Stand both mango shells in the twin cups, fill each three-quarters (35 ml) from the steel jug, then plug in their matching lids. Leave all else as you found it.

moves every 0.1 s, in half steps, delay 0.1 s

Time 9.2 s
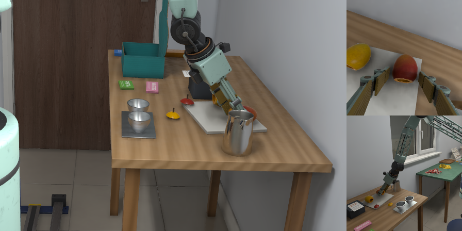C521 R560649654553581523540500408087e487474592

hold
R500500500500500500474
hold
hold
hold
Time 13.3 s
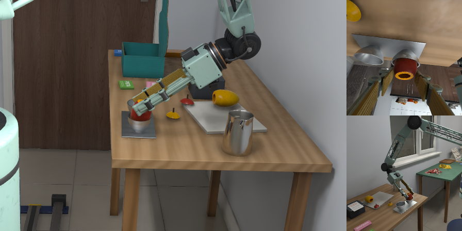C521 R488639631420560493508499400064e510492586

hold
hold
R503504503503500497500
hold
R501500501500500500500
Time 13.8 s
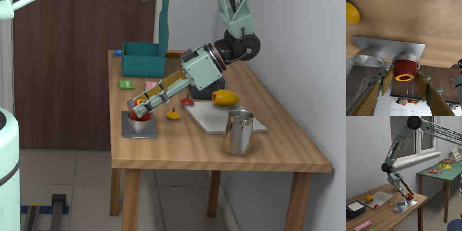C521 R488640631421560493508499400064e510492586

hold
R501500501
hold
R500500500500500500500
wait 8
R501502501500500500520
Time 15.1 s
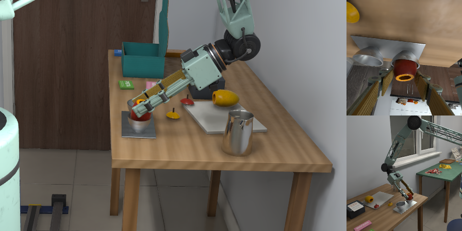C521 R488640631420560493508498400064e510493586

R503504503503500497500
R504506504
hold
hold
hold
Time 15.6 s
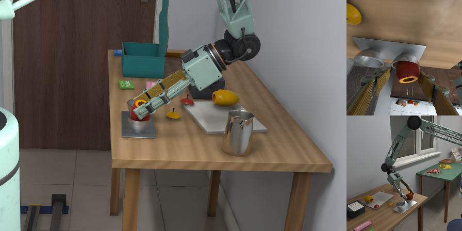C521 R488641631421561493508499400084e510492586

hold
hold
R514480502
R530460503501500496500
R546444510495494479500
